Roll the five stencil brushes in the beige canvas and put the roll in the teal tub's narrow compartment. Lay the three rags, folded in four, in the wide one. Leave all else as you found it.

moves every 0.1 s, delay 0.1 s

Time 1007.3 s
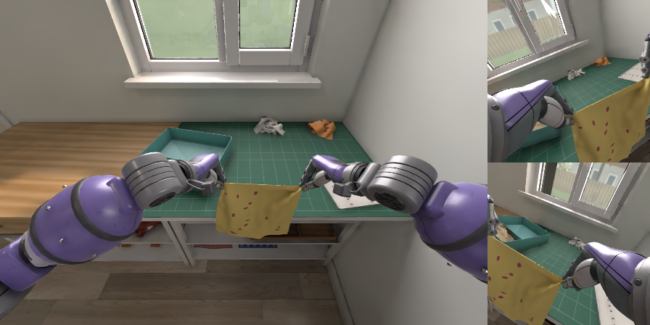C541 R542594333471594517491479597000t513542625i519551626m505547625r487547622e613566249 L486593334529594517489521403000t514456624i522450625m505451626r488453622e405579270 E504542

R513506502 L513506503501500501500
R512506504500501499500 L511506504
R510506505 L510506505500500501500
R507506507500500499500 L507506507
R505508509 L505506508500500501500
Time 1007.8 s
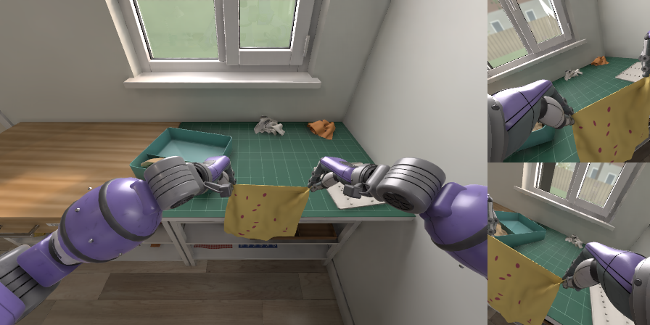C541 R548597335472594518491479597000t513542625i519551626m505547625r487547622e614564247 L492597336528594517488521403000t514456624i522450625m505451626r488453622e411582272 E504542

R502507511499500499500 L503508510
R501508511499501498500 L502508512499499501500
R501508512 L501508513499499501500
R501508512500500499500 L500507513
R500508513500500499500 L500508512500500502500
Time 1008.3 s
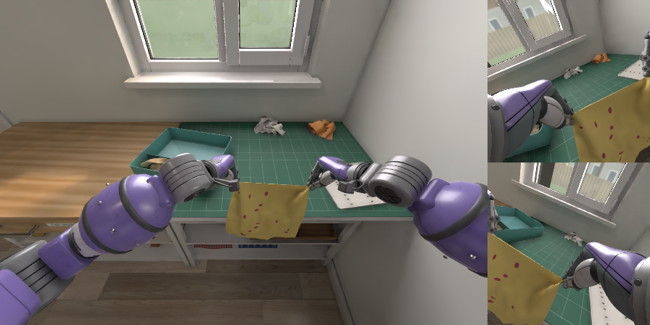C541 R550601340474595517491481598000t513542625i519551626m505547625r487547622e612567250 L494600341526595516489519403000t514456624i522450625m505451626r488453622e415583274 E504542

R500508513 L500508512
R500508513499500498500 L500508513
R500508512 L500508513499500501500
R500507513 L500507513
R500507513500501499500 L500507513500500501500
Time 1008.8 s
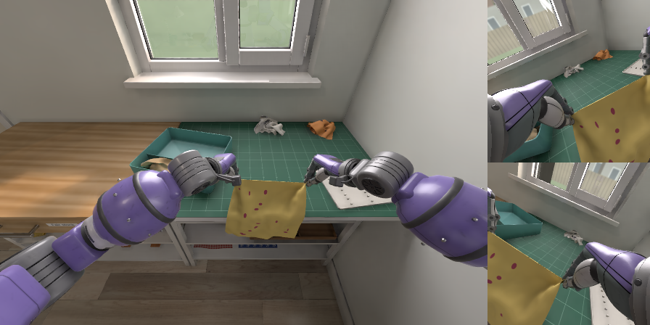C541 R550605347476596515490482598000t513542625i519551626m505547625r487547622e608569255 L494605348524596515488518402000t514456624i522450625m505451626r488453622e418583276 E504542

R500506513499501499500 L500507513500500501500
R500506513 L500506513
R501506514499500499500 L500505514499500501500e505496508
R501506514 L500505514e505495508
R500504515 L500505514e506496507
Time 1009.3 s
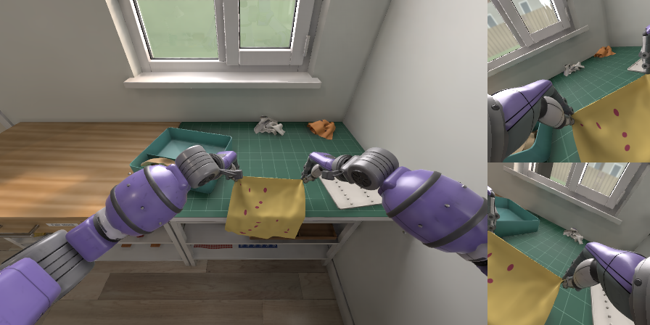C541 R550609354478596514491483598000t513542625i519551626m505547625r487547622e604571260 L494608355523596514488517402000t514456624i522450625m505451626r488453622e421582279 E504542

R500504515499500500500 L500504515499499500500
R500504515 L500504515
R501504514 L500503514
R500504514 L500503514500500500500
R501503515499501500500 L500503514499500500500
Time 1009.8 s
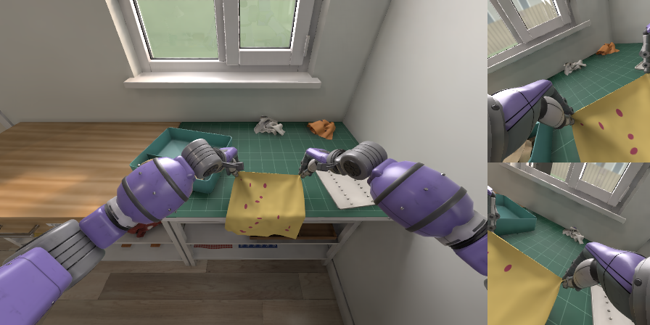C541 R550611361478597513490485598000t513542625i519551626m505547625r487547622e599571265 L494611362522597512489515402000t514456624i522450625m505451626r488453622e424581283 E504542

R500503515 L500503515
R500503515499500499500 L500503516499500500500
R500502515499500499500 L500502515
R501502515 L500501515499500500500
R501502515499500500500 L500502515
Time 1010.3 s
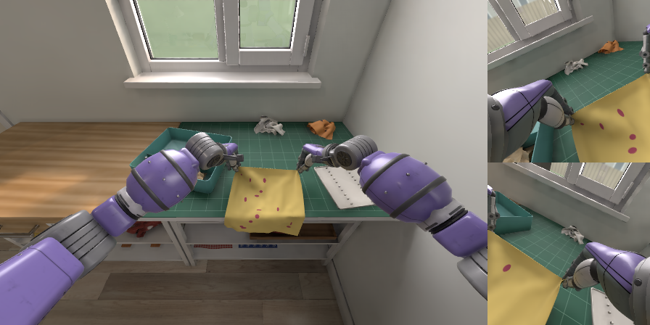C541 R550612369478597511491487599000t513542625i519551626m505547625r487547622e594571272 L494612370522597511488513402000t514456624i522450625m505451626r488453622e429579287 E504542

R500502515499500500500 L500502515499500500500
R500501515499500500500 L500501515
R500501514499500500500 L500501515499500501500
R501501512 L500501512
R501501509 L500501508499500500500
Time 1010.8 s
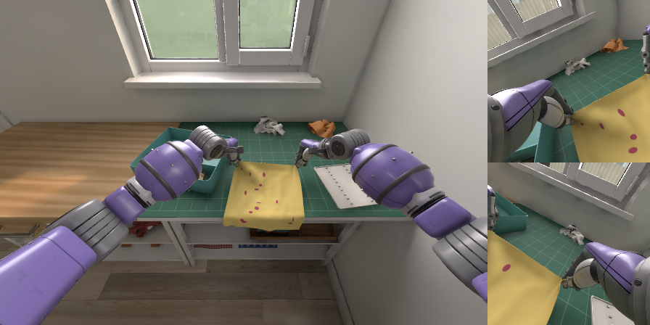C541 R550613377478597509491489599000t513542625i519551626m505547625r487547622e588569278 L494613378522597509488511401000t514456624i522450625m505451626r488453622e434576291 E504542

L500500504
R500499502500500499500
R500500500
hold
hold
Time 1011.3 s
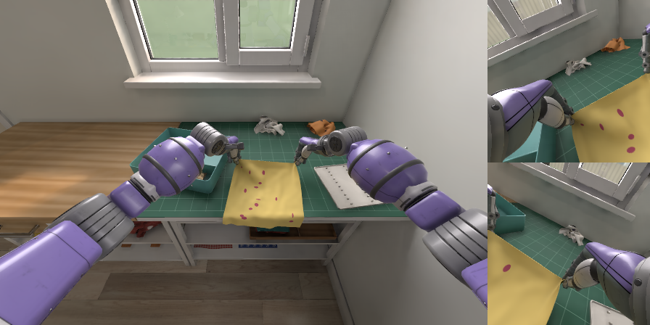C541 R550613379479597509491489599000t513542625i519551626m505547625r487547622e586568280 L495613380522597508488510401000t514456624i522450626m505451626r488453622e436574292 E504542

hold
hold
hold
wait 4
R500500502 L500500501
R500500504 L500500502500500501500
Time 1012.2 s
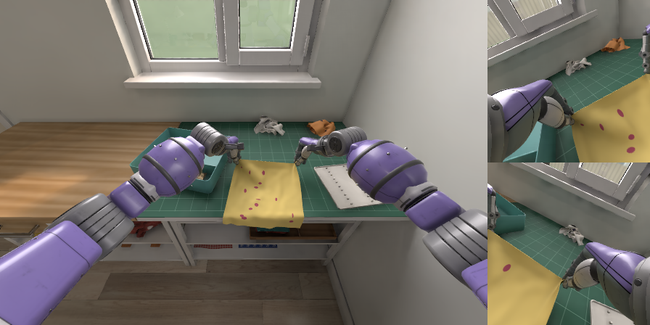C541 R550614379479597509491489599000t513542625i519551626m505547625r487547622e586568280 L494613380522597508488510401000t514456624i522450626m505451626r488453622e436574292 E504542

R499500507 L500500503
R499500508500500499500 L499500504500500501500
R499499509500500498500 L499500504500500501500
R499499509 L499500504
R499500509500501499500 L499500504501500502500
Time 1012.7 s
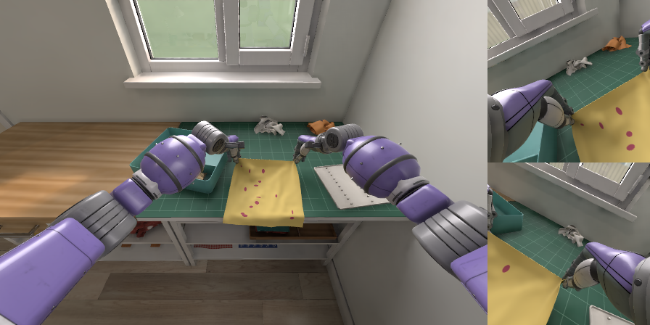C541 R550613383480598508490489599000t513542625i519551626m505547625r487547622e583567283 L494613382521598508488510401000t514456624i522450625m505451626r488453622e437573293 E504542

R499501509500501498500 L499500505
R499500508 L500500504500499501500
R500500506
L500500501500500501500
hold
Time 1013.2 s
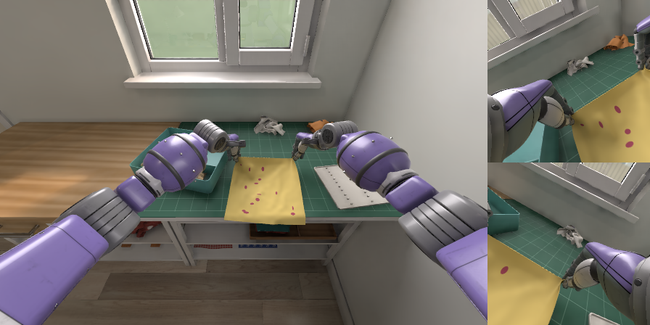C541 R550614387482598508491490599000t513542625i519551626m505547625r487547622e578565286 L494613384519598508489510401000t514456624i522450625m505451626r488453622e439573294 E504542

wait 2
R500500500
hold
R500499498 L499499498
R500498495501500500500 L499498496501500499500
R500497491502499501500e515503492 L499497493502501499500
R499496487503499501500 L499495489503501499500
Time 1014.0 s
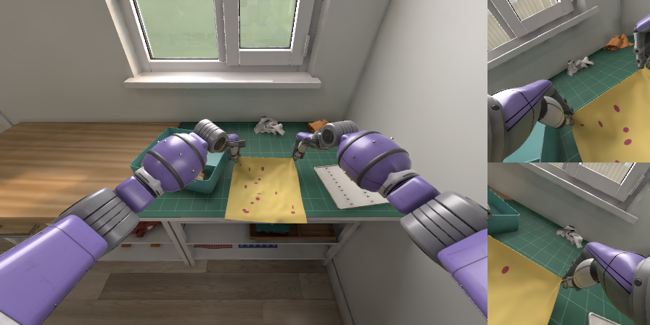C541 R550613386482598509491489599000t513542625i519551626m505547625r487547622e579565285 L494613383519598509488511401000t514456624i522450625m505451626r488453622e438573293 E504542

R499495485503499501500 L499494487503501499500e484505493
R499494485503499501500 L499494487503501498500e484504492
R500494484503499502500 L498494487503501498500
R499494484504499502500 L499494487504501499500
R499495484504499501500 L499495486504501499500t506467482
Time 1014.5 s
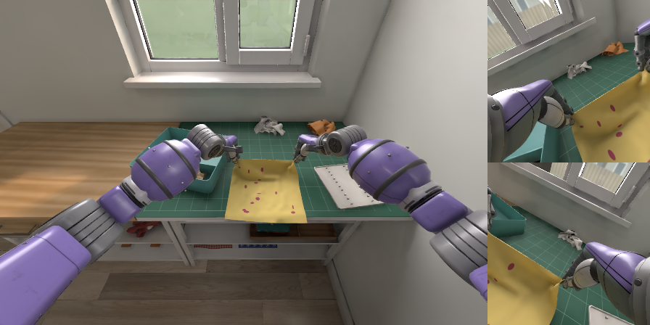C541 R549610379480597514490483598000t513542625i519551626m505547625r487547622e589568278 L493610377521597514487517402000t513456624i522451625m505451626r488453622e431576289 E504542

R499494485503499501500 L499495486503501499500
R499495485503498502500 L498495487503501499500
R499496484503498502500 L498496487503501498500
R500497484504499501500 L499497487504501498500
R499497484504500501500 L499498487505501499500
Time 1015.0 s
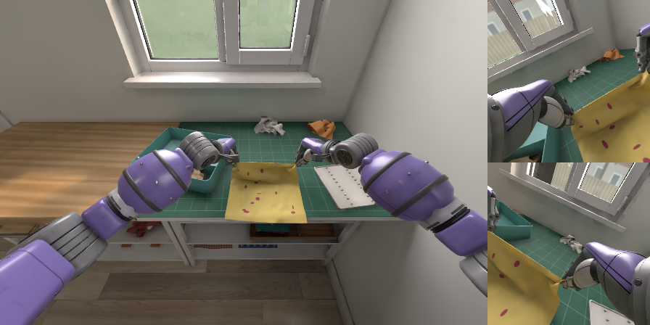C541 R548607371477595520488476596000t513542625i519551626m505547625r487547622e596570270 L493607370524595520486523404000t513456624i522451625m505451626r488453622e425579284 E504542

R499499483505500501500 L499499486505501499500
R499500483505500501500 L499500486505500499500
R499500483505500500500 L499500486505500499500
R499500484505500500500 L499500487505500500500
R499501483505500501500 L499500487505500500500
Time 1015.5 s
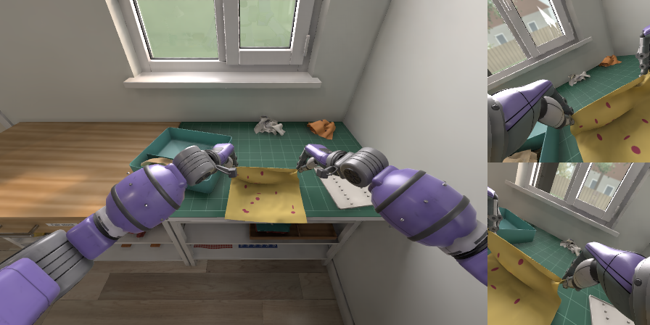C541 R548606362476593529488468594000t513542625i519551626m505547625r487547622e601573261 L492606363525593528486532406000t513456624i522451625m505451626r488453622e420583278 E504542

R500501483504500501500 L499500486505500499500
R499501483505500501500 L499501486505500499500e491504488
R499501484505500501500 L499501487505500499500e492504488
R499503484505499501500 L499502487504501499500
R499503485505499500500 L499503487504501499500
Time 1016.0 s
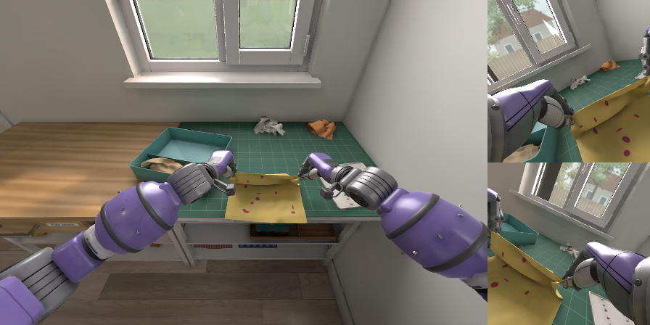C541 R547607354474589537489460591000t513542625i519551626m505547625r487547622e604577252 L492606357526589536486541410000t513456624i522451625m505451626r488453622e416586272 E504542

R500504485505499500500 L499504488505501499500
R499505486505499501500 L499505489505501499500
R499506486505499501500 L499506489505501499500
R499506487504498501500 L499506489505502499500
R500507487504498501500 L499507489505502499500
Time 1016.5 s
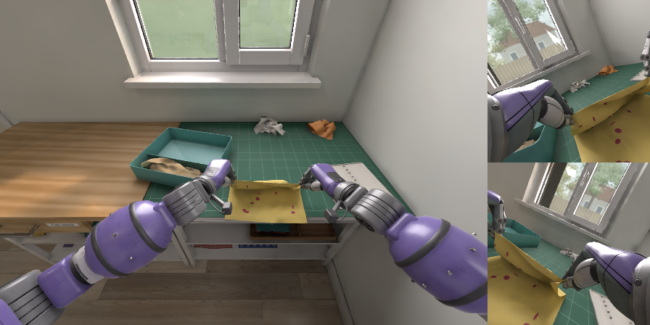C541 R547609347473585544488451586000t513542625i519551626m505547625r487547622e606580242 L491608351529586543486548414000t513456624i522451625m505451626r488453622e413590264 E504542

R500507487505498501500e501504484 L499507489505501499500
R500508487505499501500e500505483 L500507489505501499500
R500507487505499501500e498506483 L500507489505502499500
R499507488505498501500e496508482 L499508490505502499500
R499507488505498501500 L499508490505502499500
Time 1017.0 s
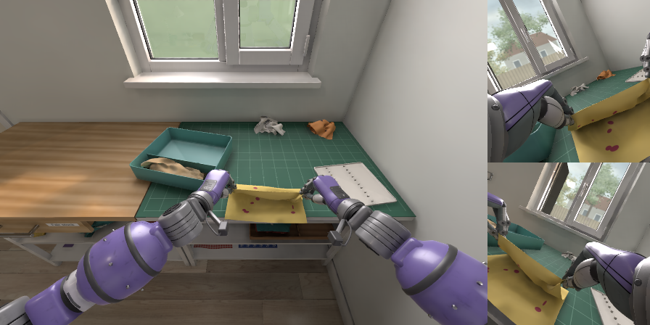C541 R547612340470581551486444582000t513542625i519551625m505547625r487547622e606583233 L491612345532581550484556419000t513456624i522451625m505451626r488453622e412593256 E504542

R500508489504499500500 L499507491505501500500
R500507490504499500500 L500507491504501500500
R500507491504499500500 L500507491503500500500
R500507492503500500500 L500507492503500500500
R500508492503501500500 L500508493503500500500
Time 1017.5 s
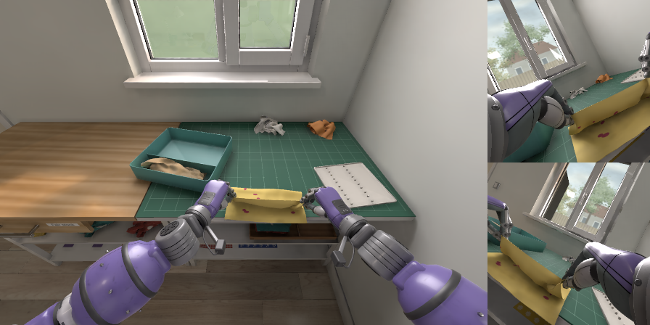C541 R546615335468577556484438576000t513542625i519551625m505547625r487547622e603587225 L491615341533577555483562424000t513456624i522451625m505451626r488453622e412596247 E504542

R499507493503500499500 L499507494503500501500
R499508493503500499500 L499507494503499501500e503505490
R500507493503500500500 L500507494504499501500e504505489
R500507493503501500500 L501507495503500500500e506506487
R500506493503501499500 L500506494503500500500e508506486
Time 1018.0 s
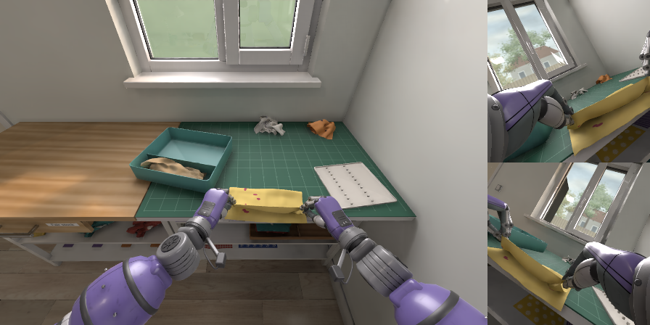C541 R546619331469574560484434573000t513542625i519551625m505547625r487547622e598591218 L491619337532574560483566427000t513456624i522451625m505451626r488453622e414599241 E504542

R499507493503500499500 L500507494503500500500
R500507494503500499500 L500508494503500501500
R500507494502500500500 L500507495503500501500
R500505495502500500500 L500504496
R500503497 L500503497501500500500
